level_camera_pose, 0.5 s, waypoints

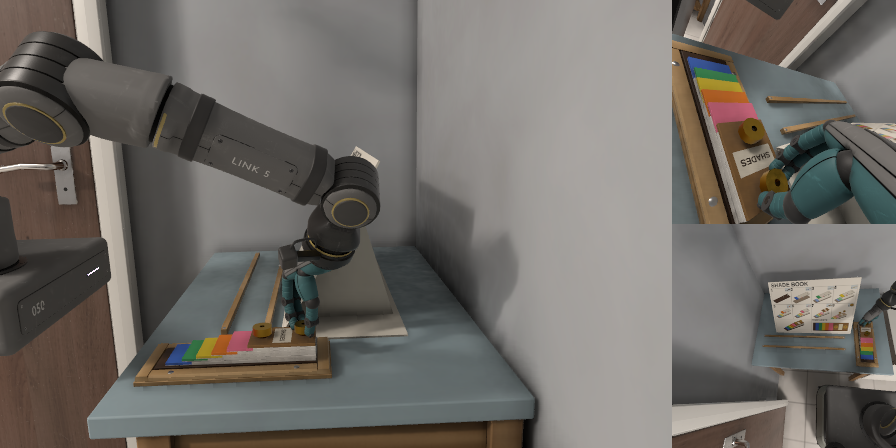R -51 266 634, 0 100 -1, -51 0 86, 19, tips 13 22 104, 20 53 105, 6 53 105. Base. Camera 1101, -1 20 98, 100 3 0
R487567408500600499449500586019t500500500i500500500m500500500 B500500500

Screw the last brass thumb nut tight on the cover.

R487566409500600500562500579003t501515496i499492498m499492497
